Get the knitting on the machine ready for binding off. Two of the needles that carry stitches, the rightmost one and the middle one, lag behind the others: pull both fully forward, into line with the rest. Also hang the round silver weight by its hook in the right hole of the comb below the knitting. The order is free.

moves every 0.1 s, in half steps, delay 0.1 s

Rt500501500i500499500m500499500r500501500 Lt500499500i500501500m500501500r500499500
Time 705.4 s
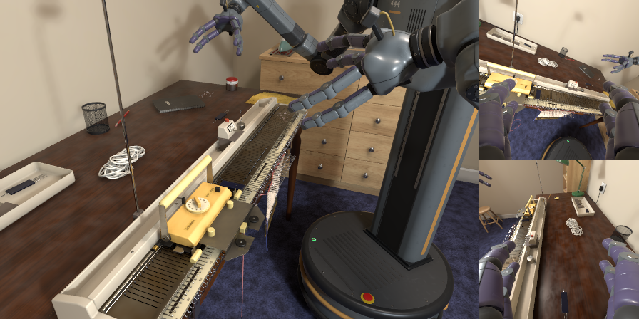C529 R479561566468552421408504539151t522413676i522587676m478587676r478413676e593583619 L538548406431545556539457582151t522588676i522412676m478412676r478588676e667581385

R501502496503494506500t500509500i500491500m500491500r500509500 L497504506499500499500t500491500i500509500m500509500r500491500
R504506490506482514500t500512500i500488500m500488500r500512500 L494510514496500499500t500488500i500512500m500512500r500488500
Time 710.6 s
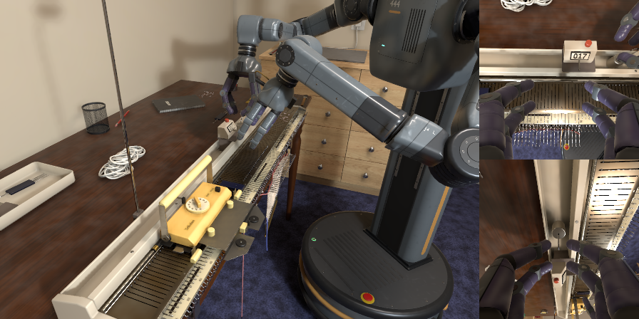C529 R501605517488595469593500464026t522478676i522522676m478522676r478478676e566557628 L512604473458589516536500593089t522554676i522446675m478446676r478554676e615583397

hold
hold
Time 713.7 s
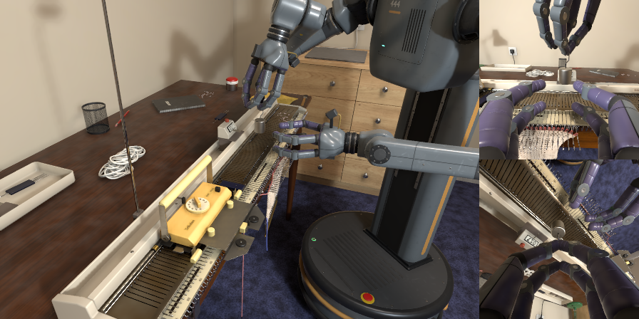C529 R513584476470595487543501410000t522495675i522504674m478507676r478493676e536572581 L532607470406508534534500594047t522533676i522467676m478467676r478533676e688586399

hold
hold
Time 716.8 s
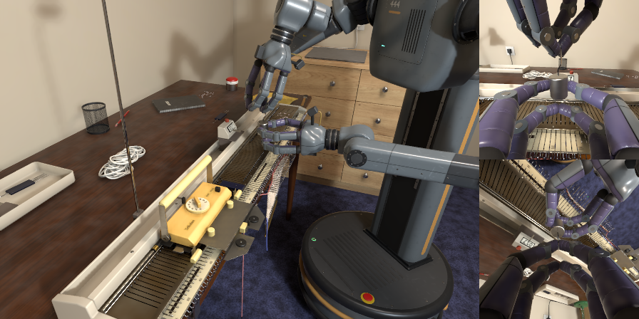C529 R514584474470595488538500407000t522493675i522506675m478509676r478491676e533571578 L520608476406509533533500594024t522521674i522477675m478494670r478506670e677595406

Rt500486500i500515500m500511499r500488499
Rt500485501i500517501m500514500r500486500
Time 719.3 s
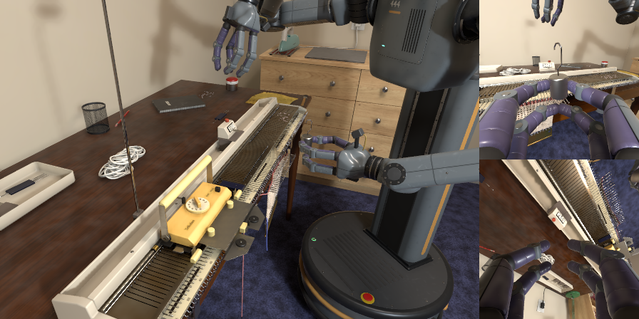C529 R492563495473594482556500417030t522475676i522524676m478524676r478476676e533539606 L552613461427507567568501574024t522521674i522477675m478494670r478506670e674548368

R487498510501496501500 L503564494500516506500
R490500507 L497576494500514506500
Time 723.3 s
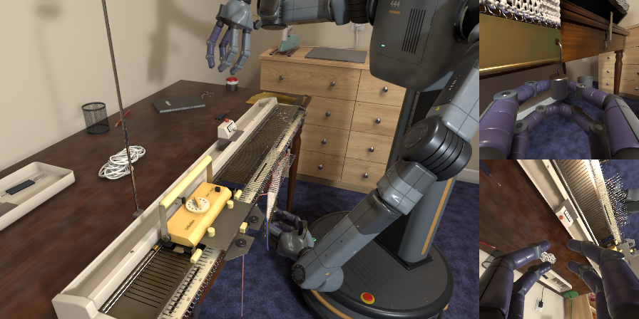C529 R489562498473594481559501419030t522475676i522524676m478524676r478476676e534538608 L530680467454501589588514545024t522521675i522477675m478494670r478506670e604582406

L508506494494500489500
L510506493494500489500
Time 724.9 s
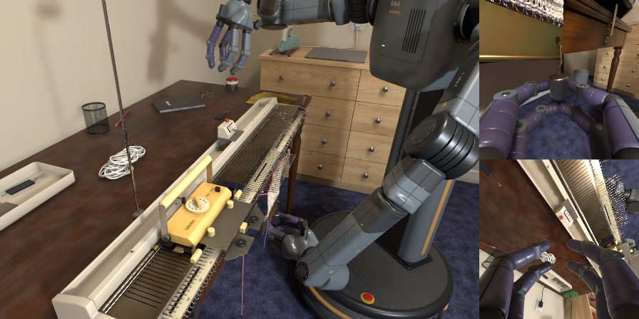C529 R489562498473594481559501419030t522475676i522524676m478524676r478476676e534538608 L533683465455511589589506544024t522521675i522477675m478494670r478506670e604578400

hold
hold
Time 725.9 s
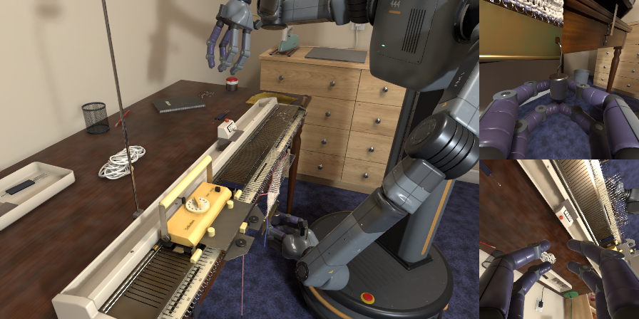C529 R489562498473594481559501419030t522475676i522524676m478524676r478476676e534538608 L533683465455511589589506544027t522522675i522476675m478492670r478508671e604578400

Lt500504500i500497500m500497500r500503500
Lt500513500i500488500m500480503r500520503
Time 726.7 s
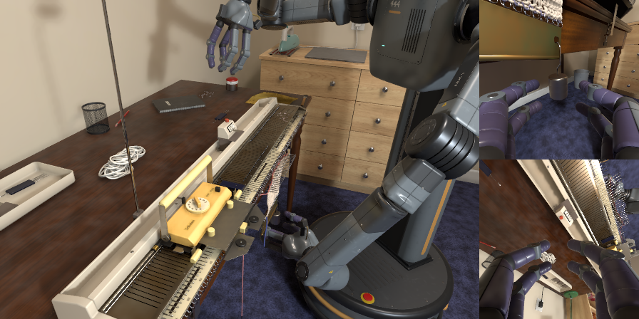C529 R489562498473594481559501419030t522475676i522524676m478524676r478476676e534538608 L533683465455511589589506544069t522544676i522456676m478458675r478542675e604578400

Lm500499500r500501500
hold
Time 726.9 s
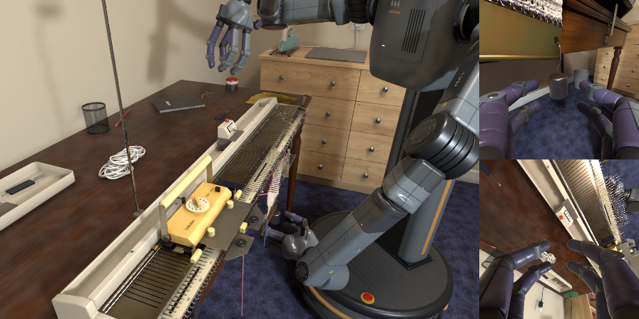C529 R489562498473594481559501419030t522475676i522524676m478524676r478476676e534538608 L533683465455511589589506544070t522544676i522456676m478456676r478544676e604578400

hold
hold
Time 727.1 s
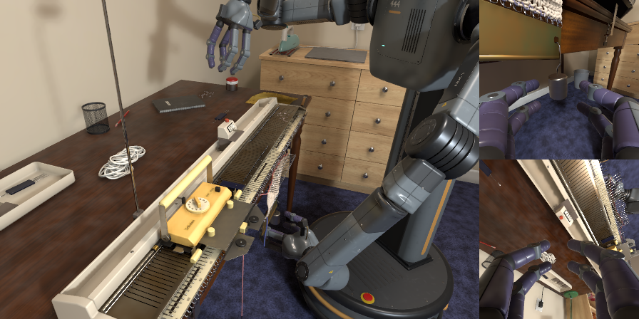C529 R489562498473594481559501419030t522475676i522524676m478524676r478476676e534538608 L533683465455511589589506544070t522544676i522456676m478456676r478544676e604578400

hold
L501500499
L507500484
L517500469
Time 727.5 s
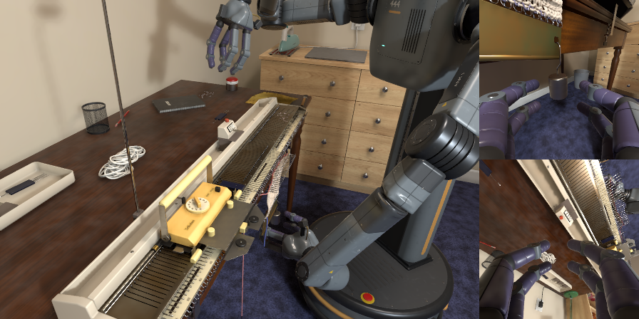C529 R489562498473594481559501419030t522475676i522524676m478524676r478476676e534538608 L533683465455511589589506544070t522544676i522456676m478456676r478544676e604578400

L523498455
L525494449500500497500
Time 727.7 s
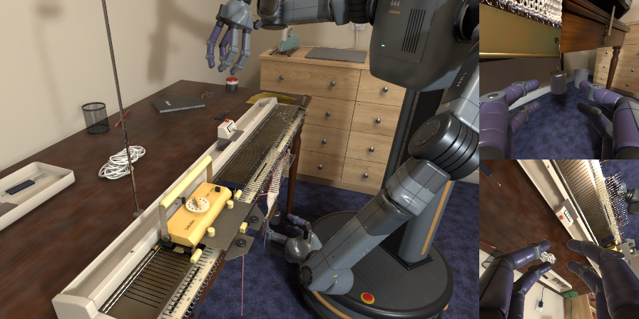C529 R489562498473594481559501419030t522475676i522524676m478524676r478476676e534538608 L535683461455511589589506544070t522544676i522456676m478456676r478544676e605577399

L527482445497500494500
L528470446493500493500
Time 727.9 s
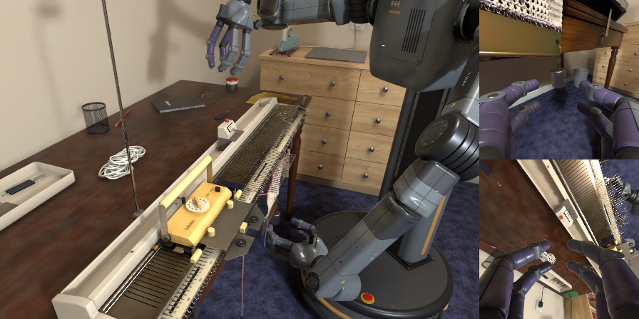C529 R489562498473594481559501419030t522475676i522524676m478524676r478476676e534538608 L538682455455512589589504545070t522544676i522456676m478456676r478544676e607576396

L527462445489498489500
L525456449487500487500
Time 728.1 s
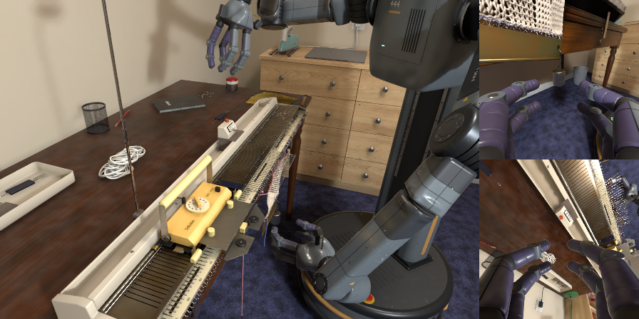C529 R489562498473594481559501419030t522475676i522524676m478524676r478476676e534538608 L541678449455517588589503545070t522544676i522456676m478456676r478544676e609570389

L520462460490500490500
L513474476494500492500
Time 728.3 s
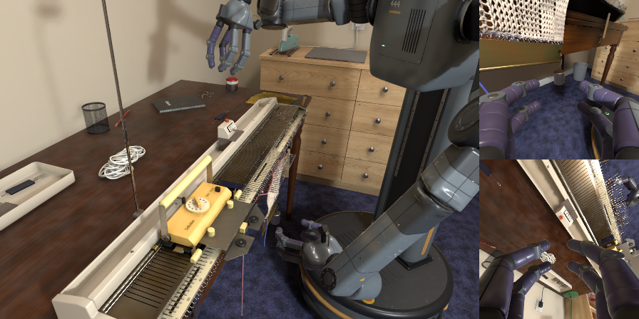C529 R489562498473594481559501419030t522475676i522524676m478524676r478476676e534538608 L544674443455523586589501546070t522544676i522456676m478456676r478544676e611561381

L507486490
L501496496499502499500
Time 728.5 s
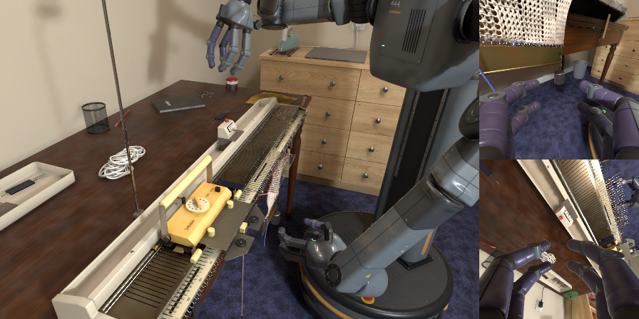C529 R489562498473594481559501419030t522475676i522524676m478524676r478476676e534538608 L545672441455525586589500546070t522544676i522456676m478456676r478544676e612556378

hold
hold
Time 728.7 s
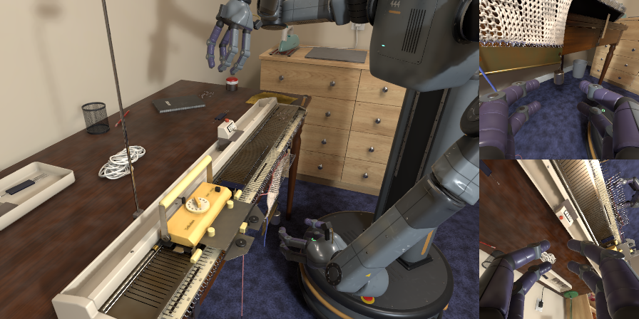C529 R489562498473594481559501419030t522475676i522524676m478524676r478476676e534538608 L545672441456526586589500546070t522544676i522456676m478456676r478544676e612555377

hold
hold
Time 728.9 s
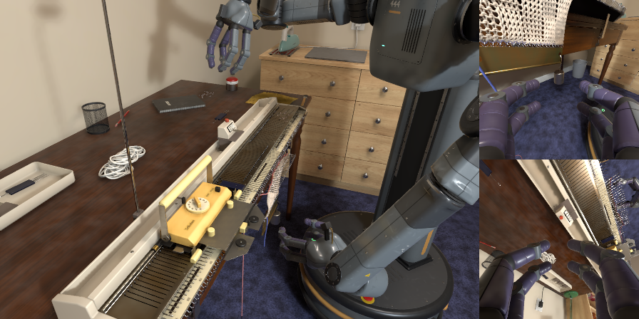C529 R489562498473594481559501419030t522475676i522524676m478524676r478476676e534538608 L545672441456526586589500546070t522544676i522456676m478456676r478544676e612555377

hold
hold
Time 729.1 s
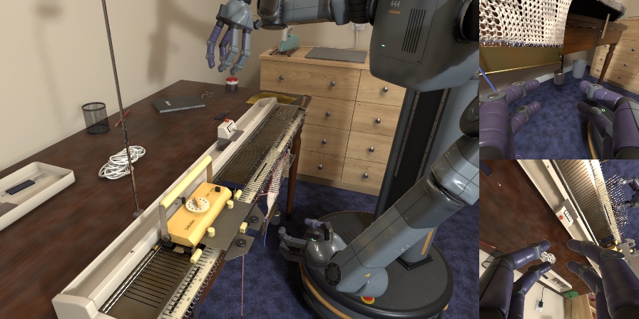C529 R489562498473594481559501419030t522475676i522524676m478524676r478476676e534538608 L545672441456526586589500545070t522544676i522456676m478456676r478544676e612555377

hold
hold
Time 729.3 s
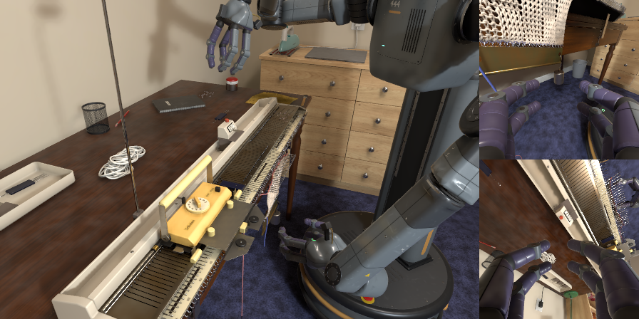C529 R489562498473594481559501419030t522475676i522524676m478524676r478476676e534538608 L545672441456526586589500545070t522544676i522456676m478456676r478544676e612555377

hold
hold
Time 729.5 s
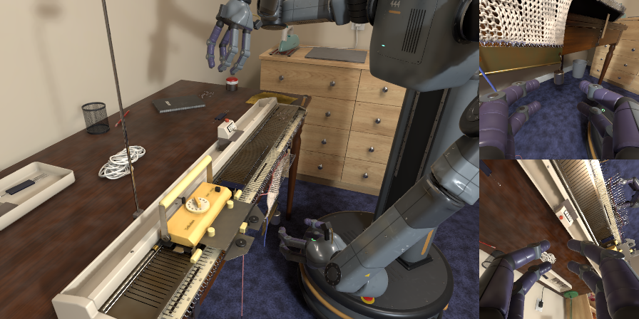C529 R489562498473594481559501419030t522475676i522524676m478524676r478476676e534538608 L545672441456526586589500545070t522544676i522456676m478456676r478544676e612555377

done
